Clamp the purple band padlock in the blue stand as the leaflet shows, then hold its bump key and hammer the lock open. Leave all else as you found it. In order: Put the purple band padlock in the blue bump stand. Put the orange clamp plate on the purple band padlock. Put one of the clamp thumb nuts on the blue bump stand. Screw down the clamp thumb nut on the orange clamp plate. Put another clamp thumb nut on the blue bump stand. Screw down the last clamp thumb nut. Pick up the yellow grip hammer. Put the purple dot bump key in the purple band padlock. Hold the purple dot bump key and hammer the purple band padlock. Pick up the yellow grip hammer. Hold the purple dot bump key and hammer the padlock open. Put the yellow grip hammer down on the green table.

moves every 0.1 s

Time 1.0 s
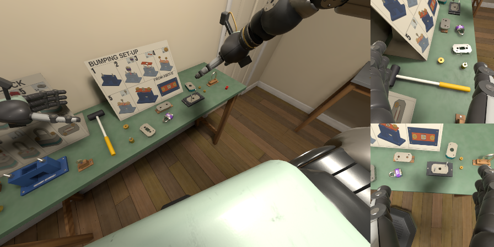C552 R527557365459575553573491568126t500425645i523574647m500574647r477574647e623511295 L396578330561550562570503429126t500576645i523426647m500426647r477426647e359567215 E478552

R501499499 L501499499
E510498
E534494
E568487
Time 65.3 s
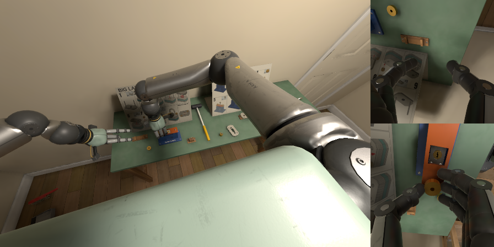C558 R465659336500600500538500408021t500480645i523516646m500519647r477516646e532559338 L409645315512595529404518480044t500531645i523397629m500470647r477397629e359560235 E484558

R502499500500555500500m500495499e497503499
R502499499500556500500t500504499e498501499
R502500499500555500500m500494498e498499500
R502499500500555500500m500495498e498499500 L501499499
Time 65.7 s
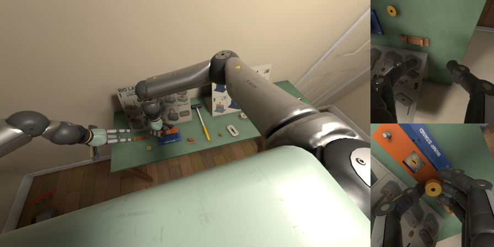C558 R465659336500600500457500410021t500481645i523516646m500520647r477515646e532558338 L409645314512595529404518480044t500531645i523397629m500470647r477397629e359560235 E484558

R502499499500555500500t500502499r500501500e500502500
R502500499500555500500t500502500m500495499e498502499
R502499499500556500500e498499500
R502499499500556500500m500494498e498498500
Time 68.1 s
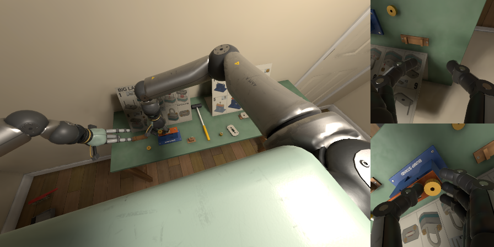C558 R465659336501600500402501518028t500477645i523520646m500523647r477520646e531555338 L408645314512595529404518480044t500531645i523397629m500470647r477397629e359560235 E484558

R502499498500445501500i500504501e494483499
R502499499500446501500m500500499
R502499499500446500500r500502500
R501499499500447500500i500501500e489483496
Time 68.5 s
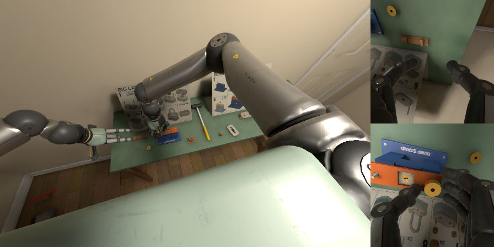C558 R465659336501600500419501441032t500474645i523523647m500524646r477523647e528548337 L408645314512595529404518480044t500531645i523397629m500470647r477397629e359560235 E484558

R501499499500446500500
R501499499500446500500
R502500498499445501500
R502499499499445501500
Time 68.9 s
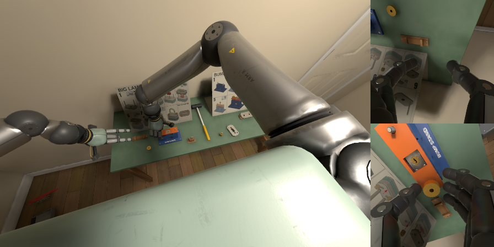C558 R465659336501600500488500401032t500474645i523524647m500524646r477524647e524541335 L409645314512595529404518480044t500531645i523397629m500470647r477397629e359560235 E484558

R502499499500447500500e493490496
R501499500501446501500e494496497
R501499499500446501500e498499499
R501499500500445500500e498500499
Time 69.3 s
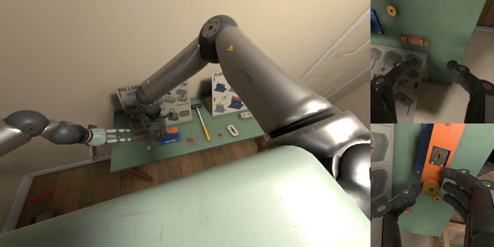C558 R465659336501600500565500424032t500474645i523524647m500524646r477524647e522538334 L408645314512595529404518480044t500531645i523397629m500470647r477397629e359560235 E484558

R502499500500446500500e499504500
R502499500500447501500e501504501
R501499499500446501500e498499499
R501499499500447500500e498499499
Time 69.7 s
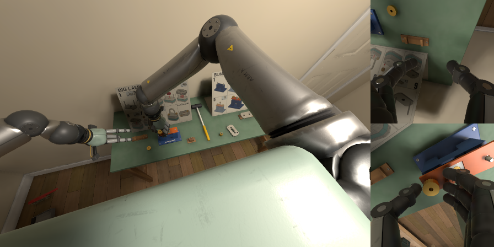C558 R465659336500600500600500494032t500474645i523524647m500524646r477524647e522538334 L408645314512595529404518480044t500531645i523397629m500470647r477397629e359560235 E484558

R501499499500446500500e499503500
R501500499500446501500e499503500
R501499500500446501500e500500500
R502499500500447500500e500501500
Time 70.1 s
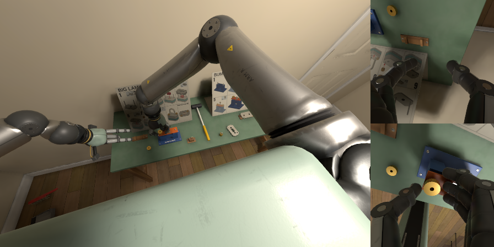C558 R465659336501600500572500569032t500474645i523524647m500524646r477524647e522538334 L408645314512595529404518480044t500531645i523397629m500470647r477397629e359560235 E484558

R502499499500447500500e496499498
R501499499500446501500
R501499499500457501500
R501499498500480500500
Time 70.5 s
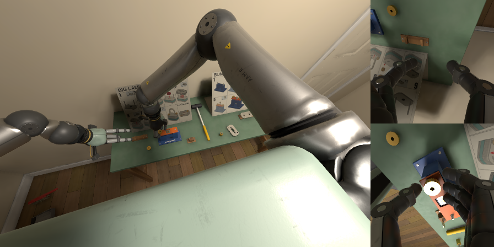C558 R465659336500600500513500599032t500474645i523524647m500524646r477524647e520535333 L408645314512595529404518480044t500531645i523397629m500470647r477397629e359560235 E484558

hold
R502500499
R502500500500500500500
hold
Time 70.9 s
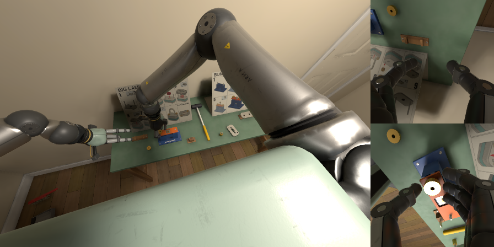C558 R465659336501600500512500599032t500474645i523524647m500524646r477524647e520535332 L408645314512595529404518480044t500531645i523397629m500470647r477397629e359560235 E484558

hold
hold
hold
R501499498
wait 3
Rt500504500i500497500m500497500r500496500
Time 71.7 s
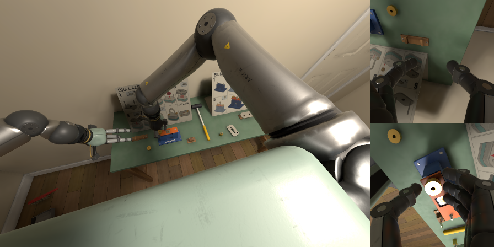C558 R465659336501600500512500599031t500474645i523524647m500524646r477524647e520534332 L408645314512595529404518480044t500531645i523397629m500470647r477397629e359560235 E484558

Rt500506500i500495500m500496500r500495500
Ri500495500m500496500r500495500
Rt500504500i500496500m500496500r500496500
Rt500503499i500499500m500499500r500499500
Rt500506497i500499499m500497499r500498499
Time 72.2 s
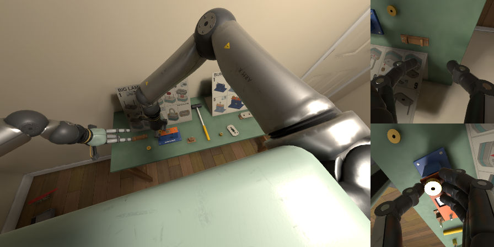C558 R465659336501600500512500599023t500480645i523518647m500521647r477518647e520534332 L409645314512595529404518480044t500531645i523397629m500470647r477397629e359560235 E484558

R501499499500512500500t500503498i500500499m500498499r500500499
R501499499500534500500t500503499i500499499m500496499r500498499
R502499500500550500500t500503500i500499500
R502499501500556500500t500505499i500498500m500494499r500497500
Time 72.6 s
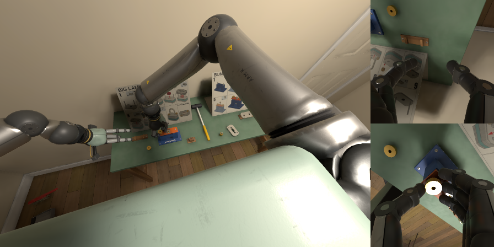C558 R465659336501600500553500585021t500481644i523518646m500520646r477517646e523538334 L409645315512595529404518480044t500531645i523397629m500470647r477397629e359560235 E484558

R502500500501556500500t500506498i500497500
R501500500501555499500t500507498
R502500500500556499500
R502500500500555500500t500506498
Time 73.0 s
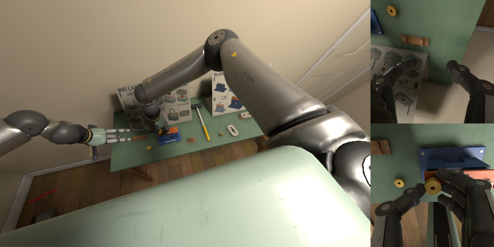C558 R465659336501600500598499518020t500482645i523515646m500520647r477515646e527546337 L409645315512595529404518480044t500531645i523397629m500470647r477397629e359560235 E484558

R503500500500556500500t500504499i500501500m500497499
R503499500500555500500t500503499r500501500
R503499500500556499500t500502499i500502500m500498499
R503500499500556499500r500502500e501515500
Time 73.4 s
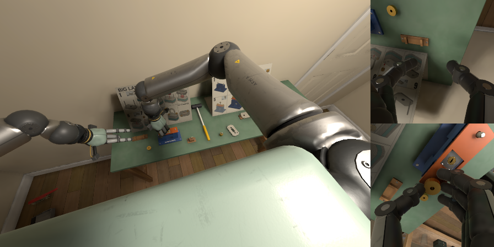C558 R465659336500600500579500439021t500481645i523516646m500519646r477515646e531554338 L409645314512595529404518480044t500531645i523397629m500470647r477397629e359560235 E484558

R503500499500555499500i500501501m500499500
R503500499500554499500t500505499m500499500r500500501
R502500498500555500500t500507498i500499500m500498500r500499500e500506499
R502500498500556500500m500497499e498502499
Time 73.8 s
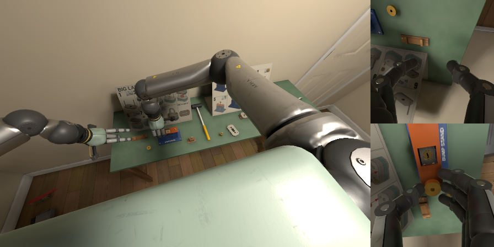C558 R465659336500600500508500400021t500481645i523517646m500520646r477516646e533559338 L409645314512595529404518480044t500531645i523397629m500470647r477397629e359560235 E484559

R502499498500555500500t500505498e496500499
R502500497500556500500t500504499e497498500
R501500497500555500500t500503499m500497499e497498500
R501499498500554500500i500501500r500501500e497503499
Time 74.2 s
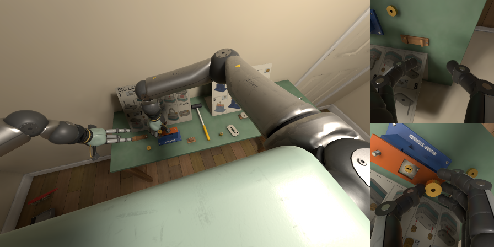C558 R465659336500600500432501427020t500481645i523516646m500520646r477515646e532558338 L408645314512595529404518480044t500531645i523397629m500470647r477397629e359560235 E484558

R501499498500556500500e498503499
R501499498500555500500e496500499
R501499499500554500500e497502499
R500499499500556500500e497501499
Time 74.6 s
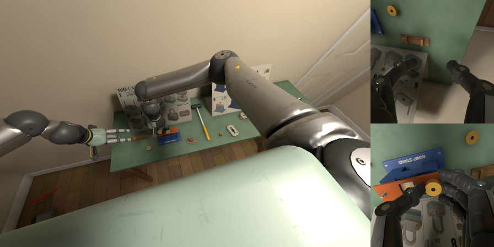C558 R465660336501600500400501501021t500481645i523517646m500520646r477516646e532560337 L408645314512595529404518480044t500531645i523397629m500470647r477397629e359560235 E484558

R501499499500556500500i500499500r500499500e499502500
R501499500500555500500e499499500
R501499500500554500500t500504499m500496499e500503499
R501499500500554500500
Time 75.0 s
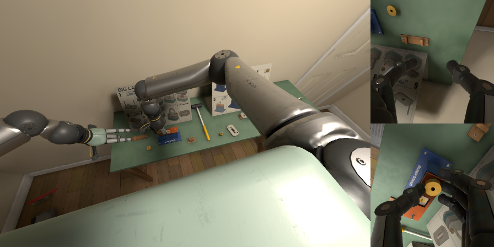C558 R465659336501600500434501575021t500481645i523516646m500520646r477515646e532560338 L408645315512595529404518480044t500531645i523397629m500470647r477397629e359560235 E484558

R502500500500542500500t500504499e501510499
R502500500501521500500m500497499
Rt500503499i500501500r500501500
hold
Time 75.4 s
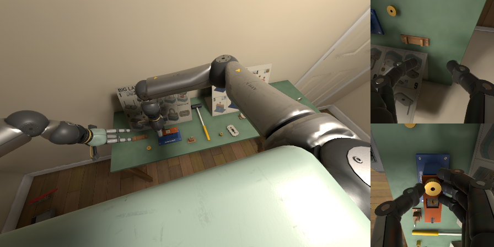C558 R465660336501600500468500595021t500481645i523516646m500520646r477515646e533562338 L408645315512595529404518480044t500531645i523397629m500470647r477397629e359560235 E484558

hold
R501499500500494500500t500501500m500499500
R501499500500485500500t500501500i500499500m500500501r500499500
R501499499500469500500t500499500i500500499m500501500r500500499
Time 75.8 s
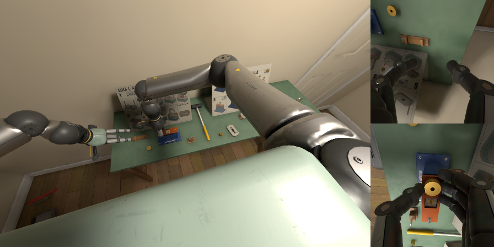C558 R465660336501600500458500591022t500480645i523517646m500520647r477516646e533562337 L408645315512595529404518480044t500531645i523397629m500470647r477397629e359560235 E484558

R501499499500455501500i500501500r500501500e495487501
R501499499499447501500t500499499i500502500m500502499r500502500
R502499499500446500500t500499500m500502500
R501499499500446500500t500496499i500505500m500505500r500505500e492483498
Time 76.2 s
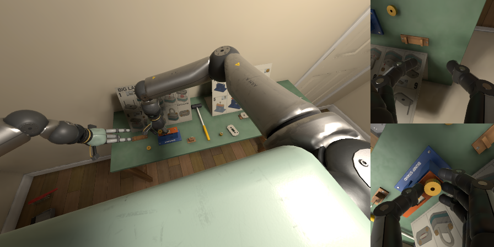C558 R465659336501600500408500538025t500479645i523518646m500522646r477517646e531555338 L408645314512595529404518480044t500531645i523397629m500470647r477397629e359560235 E484558

R501500498500446500500t500496500m500503500
R501499498500446501500i500504501r500505501
R502499498500446500500i500503501m500499500
R502499499500446500500m500499500e490484496
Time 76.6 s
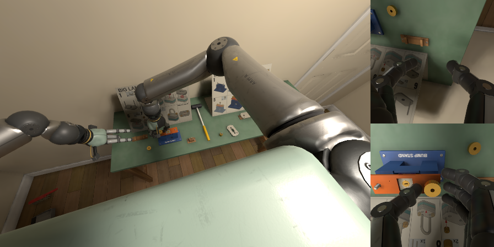C558 R465660336501600500409501459031t500475645i523523646m500525646r477522646e528549337 L408646314512595529404518480044t500531645i523397629m500470647r477397629e359561235 E484558

R501499499500445500500t500499500r500502500
R501499499500445500500e489482495
R501499499499446501500r500501500
R502499499499447500500
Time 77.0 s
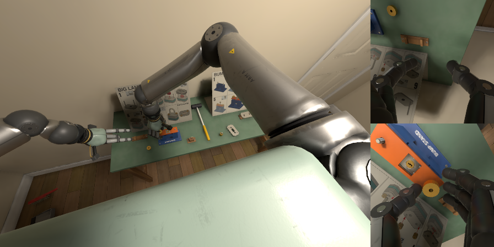C558 R465659336501600500468500405031t500475645i523523647m500524646r477524646e524541335 L408645314512595529404518480044t500531645i523397629m500470647r477397629e359560235 E484558

R502499499500446500500e492492496
R502499499500446501500
R502499499500446501500e498498499
R501499500500446501500e501504501
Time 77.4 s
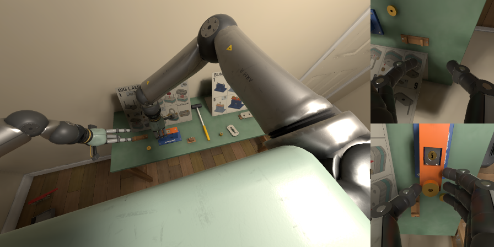C558 R465659336501600500547500412031t500475645i523523647m500524646r477524647e522538334 L409645314512595529404518480044t500531645i523397629m500470647r477397629e359560235 E484558

R501500500500446500500e501504501
R502499500500446500500e500501500
R501499499500446501500e498500499
R501499499500447501500e498499499
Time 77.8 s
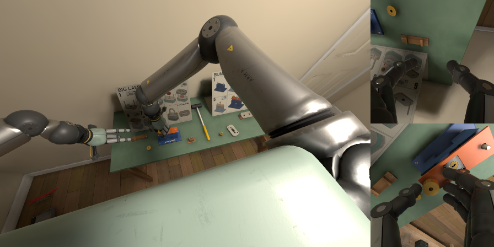C558 R465659336500600500597500475031t500475645i523523647m500524646r477524647e522538334 L408645314512595529404518480044t500531645i523397629m500470647r477397629e359560235 E484558

R502499499500446500500e497502499
R501499499500446500500e499502500
R501499500500446501500e499504500
R501500500500447501500e501504501
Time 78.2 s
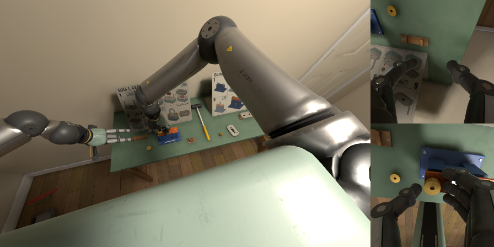C558 R465659336501600500585499553031t500475645i523523647m500524646r477524647e522538334 L409645314512595529404518480044t500531645i523397629m500470647r477397629e359560235 E484558

R502499499500446501500e498500499
R501499499500445500500
R501499499500449500500
R501499499500469501500
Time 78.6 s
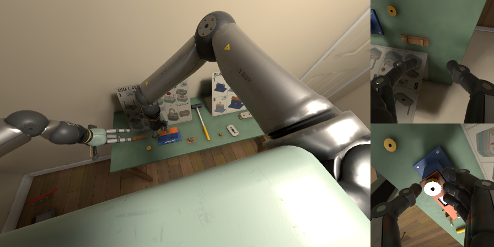C558 R465659336501600500522500598031t500475645i523523647m500524646r477524647e520535332 L408645314512595529404518480044t500531645i523397629m500470647r477397629e359560235 E484558

hold
R502499499500499500500
hold
Rt500501500i500498500m500499500r500498500
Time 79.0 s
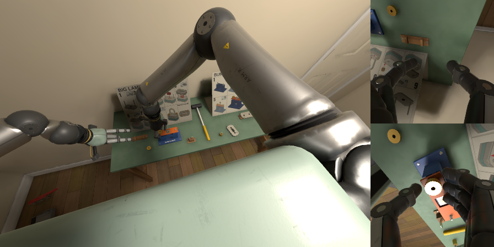C558 R465659336501600500512500599031t500475645i523523647m500524646r477524647e519534332 L409645314512595529404518480044t500531645i523397629m500470647r477397629e359560235 E484558

Rt500505500i500495500m500496500r500495500
Rm500496500
Rt500505500i500496500m500496500r500495500
Rt500501500i500499500m500499500r500499500
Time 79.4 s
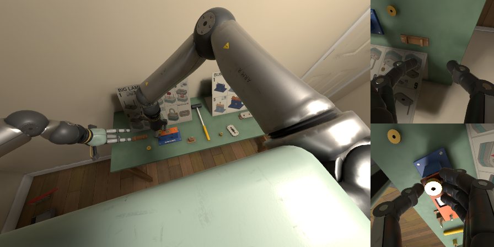C558 R465659336501600500512500599023t500479645i523519647m500521647r477519647e519534332 L409645314512595529404518480044t500531645i523397629m500470647r477397629e359560235 E484558

Rt500505498i500497499m500497499r500498499
R501500499500504500500t500510496i500495498m500495498r500496498
R501500499500523500500t500508497i500496499m500496499r500497499
R501499500500543500500t500508498i500496499m500494499r500496499
